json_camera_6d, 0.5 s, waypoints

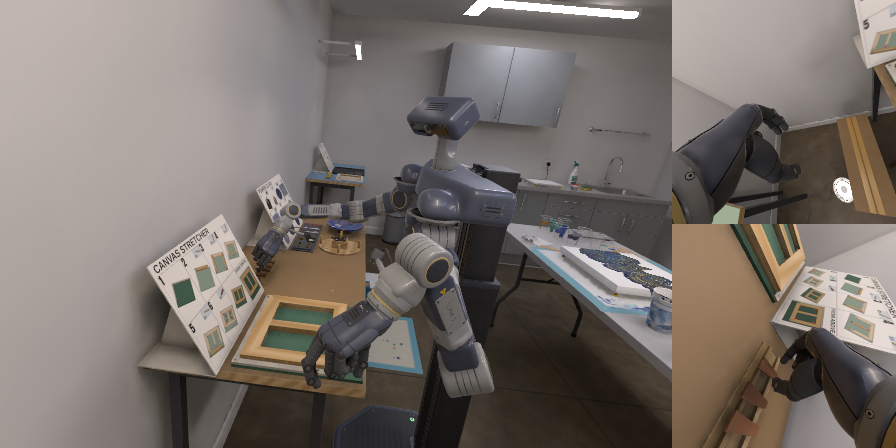R -278 159 1314, -54 79 28, -5 30 -95, 14, tips 15 27 124, 15 67 125, 6 44 74, -10 40 66, -21 39 59. L 2 247 588, -10 95 31, 94 -1 33, 58, tips 15 -10 125, 23 -83 125, 7 -83 125, -10 -40 66, -22 -39 59. Base. Camera 626, 9 -95 -31
{"right": {"position": [-0.278, 0.159, 1.314], "rotation": [0.838, 0.532, 0.122, -0.052, 0.301, -0.952], "gripper": 0.014, "thumb": [0.015, 0.027, 0.124], "index": [0.015, 0.067, 0.125], "middle": [0.006, 0.044, 0.074], "ring": [-0.010, 0.040, 0.066], "little": [-0.021, 0.039, 0.059]}, "left": {"position": [0.002, 0.247, 0.588], "rotation": [-0.316, -0.324, 0.892, 0.943, -0.007, 0.332], "gripper": 0.058, "thumb": [0.015, -0.010, 0.125], "index": [0.023, -0.083, 0.125], "middle": [0.007, -0.083, 0.125], "ring": [-0.010, -0.040, 0.066], "little": [-0.022, -0.039, 0.059]}, "base": [0.000, 0.000, 0.000]}

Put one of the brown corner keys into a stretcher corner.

{"right": {"position": [-0.277, 0.184, 1.322], "rotation": [0.838, 0.532, 0.123, -0.051, 0.301, -0.952], "gripper": 0.013, "thumb": [0.014, 0.026, 0.124], "index": [0.015, 0.067, 0.125], "middle": [0.006, 0.044, 0.074], "ring": [-0.010, 0.040, 0.067], "little": [-0.021, 0.039, 0.060]}, "left": {"position": [0.002, 0.247, 0.588], "rotation": [-0.316, -0.324, 0.892, 0.943, -0.006, 0.332], "gripper": 0.059, "thumb": [0.015, -0.010, 0.125], "index": [0.023, -0.083, 0.125], "middle": [0.007, -0.083, 0.125], "ring": [-0.010, -0.040, 0.066], "little": [-0.021, -0.039, 0.060]}, "base": [0.000, 0.000, 0.000]}
